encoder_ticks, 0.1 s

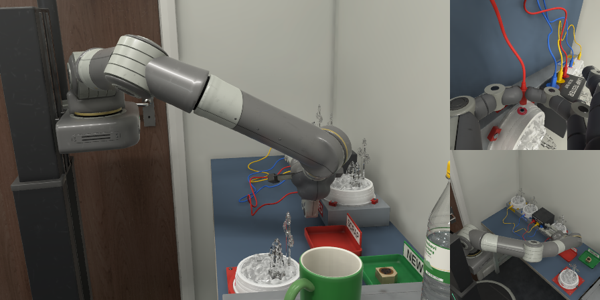R joints 77 80 58 77 -39 84 -137, 563 -234 872, 14 78 -61, 8 61 79, 3, tips 0 -16 157, 30 94 177, 0 10 160, -30 95 176. Torso joints 785. Camera 190 -1255 1303, 16 95 -28, 98 -18 -4
2923,2959,2706,2927,1604,3006,487,3,0,-16,157,30,94,177,0,10,160,-30,95,176,785

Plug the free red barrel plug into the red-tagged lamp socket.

2906,2963,2703,2906,1605,3013,493,0,0,5,143,30,94,177,0,-24,133,-30,94,176,785
